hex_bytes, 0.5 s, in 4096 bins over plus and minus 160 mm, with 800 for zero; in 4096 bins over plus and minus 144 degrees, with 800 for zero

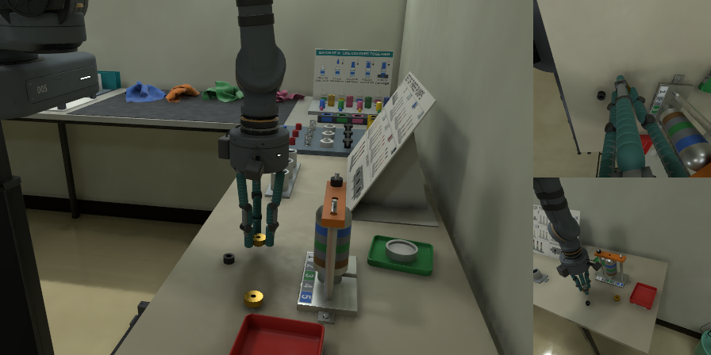R -11 392 727, -1 100 0, 78 1 62, 27. Base. Camera 429, 0 36 93, 100 -1 0

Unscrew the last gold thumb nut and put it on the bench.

8067FD8EB800800800D89800800800
